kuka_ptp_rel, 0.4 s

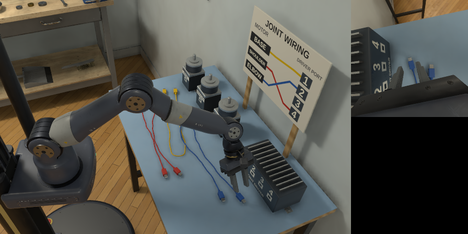R joints 4 63 50 -28 56 74, 712 -136 65, 20 -41 -89, -91 -43 0, 36. Torso joints 526. Base. Camera 410 -776 1040, 7 72 -69, 100 -10 1

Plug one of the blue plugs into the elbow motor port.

PTP_REL {A1 0.16, A2 1.17, A3 0.07, A4 -0.45, A5 -0.87, A6 1.01}
GRIP(32.7)
